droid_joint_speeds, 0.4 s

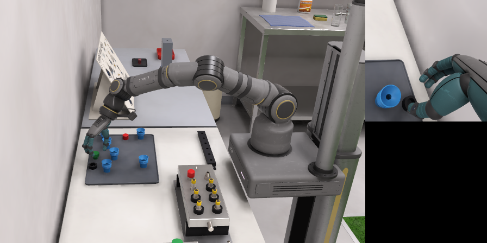R joints -12 60 -42 71 -98 -56 92, 633 -43 79, -1 0 -100, 83 56 -1, 36, tips 12 15 105, 20 64 105, 6 64 105. Torso joints 547. Base. Camera 546 1198 812, -14 -88 -45, -99 13 5

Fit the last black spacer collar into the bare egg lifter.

[0.06, 0.14, 0.02, -0.14, 0.04, 0.08, 0.09, 0.55, 0.000, 0.000, 0.000, 0.000, 0.000, 0.000, 0.000, 0.000, 0.000, 0.000, 0.000, 0.000, 0.000]
